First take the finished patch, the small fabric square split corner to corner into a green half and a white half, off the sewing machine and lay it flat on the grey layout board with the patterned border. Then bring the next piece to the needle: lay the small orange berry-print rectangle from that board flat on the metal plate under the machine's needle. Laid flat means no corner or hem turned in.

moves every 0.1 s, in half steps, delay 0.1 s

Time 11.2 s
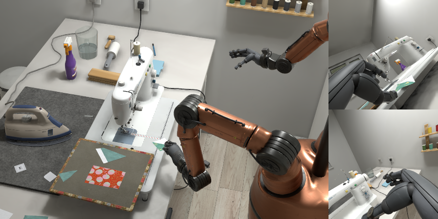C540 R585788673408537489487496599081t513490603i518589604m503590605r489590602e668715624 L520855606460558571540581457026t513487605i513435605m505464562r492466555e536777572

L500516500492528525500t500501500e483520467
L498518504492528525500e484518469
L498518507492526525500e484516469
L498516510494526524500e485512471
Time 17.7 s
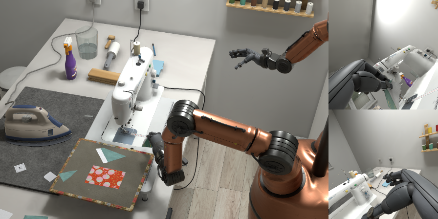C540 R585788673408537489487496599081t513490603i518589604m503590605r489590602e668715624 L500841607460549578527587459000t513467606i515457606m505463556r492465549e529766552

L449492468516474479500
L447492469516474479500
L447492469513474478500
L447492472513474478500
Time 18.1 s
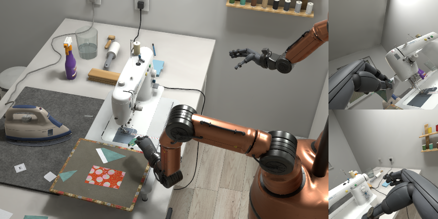C540 R585788673408537489487496599081t513490603i518589604m503590605r489590602e668715624 L488839600453547574547585476000t512467606i515457606m505463556r492465549e528766546

L445494473514474480500
L445496476516476479500
L444496477516474479500
L442496479513474478500
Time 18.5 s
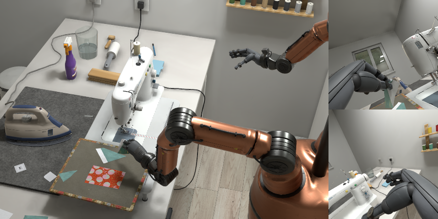C540 R585788673408537489487496599081t513490603i518589604m503590605r489590602e668715624 L476838594446547570563577496000t512467606i515457606m505463556r492465549e527765542

L442496481513474478500
L442498484515474477500
L440500486516474479500
L439500487514474480500i500508497
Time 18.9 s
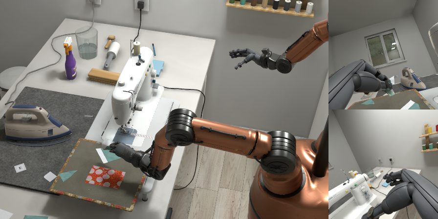C540 R585788673408537489487496599081t513490603i518589604m503590605r489590602e668715624 L461838590441549564575564520000t511467606i515457606m505463556r492465549e527765540

L439500487513474478500
L438500490513474478500
L438500490516474479500
L437502488516474479500
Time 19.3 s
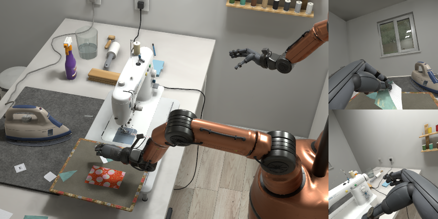C540 R585788673408537489487496599081t513490603i518589604m503590605r489590602e668715624 L447839588437553557578547541000t510467606i514457605m505463556r492465549e527766541

L437500488513474478500
L438500490511476480500
L448500492511478482500
L454500492510480484500
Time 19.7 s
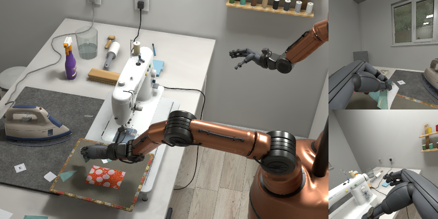C540 R585788673408537489487496599081t513490603i518589604m503590605r489590602e668715624 L434839585436557551575532559000t510467606i514457605m505463556r492465549e527769544

L462498493508484488500
L475502495505490490500
L491514508499498496500
L507530520493504501500
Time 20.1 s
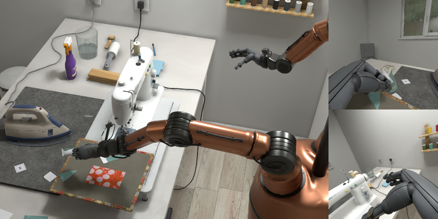C540 R585788673408537489487496599081t513490603i518589604m503590605r489590602e668715624 L430841585436559549573526563000t510467606i514457605m505463556r492465549e527772546

L516538528488508505500
L518540530488510505500
L519538534487510506500
L520536536487512506500
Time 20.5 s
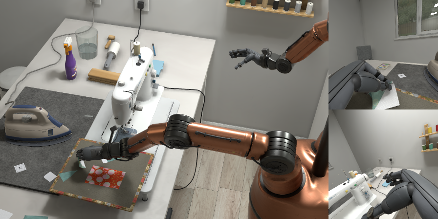C540 R585788673408537489487496599081t513490603i518589604m503590605r489590602e668715624 L434849592437561548576534556000t510467606i514458605m505463556r492465549e527779551

L520534536487512506500
L520528536487510506500
L516520531488510505500
L510514521490508503500
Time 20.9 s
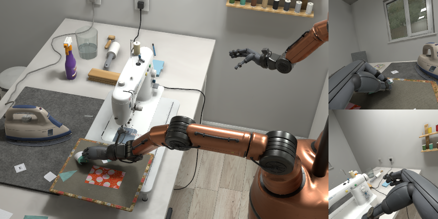C540 R585788673408537489487496599081t513490603i518589604m503590605r489590602e668715624 L438856600439564547579543544000t510467606i514458605m505463556r492465549e529785556

L506508510
hold
hold
Lt503489497i501506498
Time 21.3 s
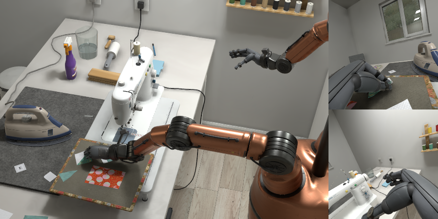C540 R585788673408537489487496599081t513490603i518589604m503590605r489590602e668715624 L438857601439564547579544543000t510467606i514457605m505463556r492465549e529786557

Lr500500501
L503498500t503494499i500501500m500500502r500500502
L504498502t503505500i499492501m500500504r500501504
L505496503t503511499i499486500m500500505r500501505
L507494505t503513498i499485499m500500504
L511494506i499490498
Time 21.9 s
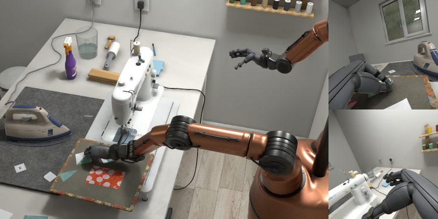C540 R585788673408537489487496599081t513490603i518589604m503590605r489590602e668715624 L439856601439564547579544543003t512472606i513449606m505464561r492466554e529784557

L518494508t500505499
L523492512i500499500
L526488515
L526482515
